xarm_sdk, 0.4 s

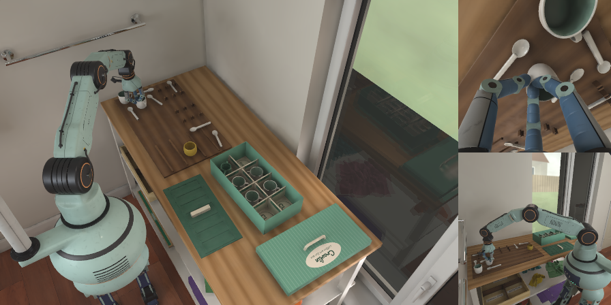R 533 -411 67, 3 -10 -99, 26 -96 10, 0, tips 0 -14 146, 5 0 146, -5 0 146. Base. Camera -956 -32 1274, 58 -35 -73, -52 -85 0
arm.set_servo_cartesian([533.4, -411.1, 66.8, 174.0, -0.1, 15.0])
arm.set_gripper_position(0)
arm.move_thumb(0.0, -14.5, 145.6)
arm.move_index(4.8, 0.2, 146.1)
arm.move_middle(-4.8, 0.0, 145.7)
base.move(0.0, 0.0, 0.0)

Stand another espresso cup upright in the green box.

arm.set_servo_cartesian([533.3, -411.0, 101.2, 174.0, -0.1, 15.0])
arm.set_gripper_position(93)
arm.move_thumb(0.0, 2.7, 135.8)
arm.move_index(-20.2, -11.7, 126.0)
arm.move_middle(18.7, -10.7, 127.5)
